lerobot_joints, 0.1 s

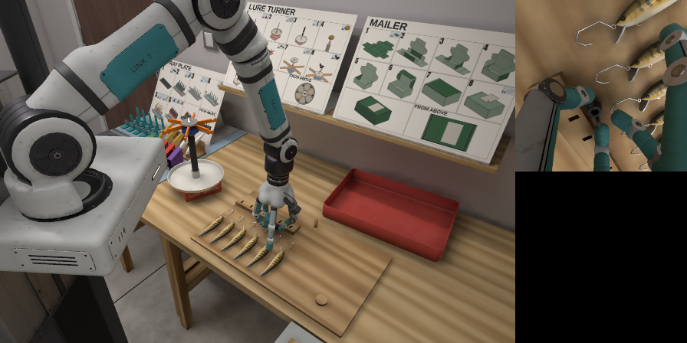R joints -43 55 105 -2 26 -113, 408 317 859, -6 -7 -100, -92 39 2, 33, tips 0 -25 146, 93 -30 144, 12 16 143, -15 23 146, -93 -30 143. Torso joints 835. Base. Camera 420 -452 1561, -6 83 -56, 100 7 -1
{"j1.pos": -42.6, "j2.pos": 54.7, "j3.pos": 104.5, "j4.pos": -1.6, "j5.pos": 25.6, "j6.pos": -113.3, "grip.pos": 21, "thumb_x.pos": 0.0, "thumb_y.pos": -25.2, "thumb_z.pos": 145.9, "index_x.pos": 92.6, "index_y.pos": -30.4, "index_z.pos": 143.5, "middle_x.pos": 11.6, "middle_y.pos": 16.2, "middle_z.pos": 143.5, "ring_x.pos": -15.4, "ring_y.pos": 22.9, "ring_z.pos": 146.4, "little_x.pos": -92.8, "little_y.pos": -29.9, "little_z.pos": 143.5, "t1.pos": 835.4, "forward.pos": 0.0, "left.pos": 0.0, "turn_left.pos": 0.0}

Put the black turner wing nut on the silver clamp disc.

{"j1.pos": -42.7, "j2.pos": 53.5, "j3.pos": 105.0, "j4.pos": -1.5, "j5.pos": 26.4, "j6.pos": -113.3, "grip.pos": 11, "thumb_x.pos": 0.0, "thumb_y.pos": -18.2, "thumb_z.pos": 142.9, "index_x.pos": 88.9, "index_y.pos": -28.8, "index_z.pos": 144.7, "middle_x.pos": 10.6, "middle_y.pos": 15.2, "middle_z.pos": 143.5, "ring_x.pos": -12.0, "ring_y.pos": 14.2, "ring_z.pos": 143.1, "little_x.pos": -88.8, "little_y.pos": -28.9, "little_z.pos": 145.5, "t1.pos": 835.4, "forward.pos": 0.2, "left.pos": 0.1, "turn_left.pos": 0.0}
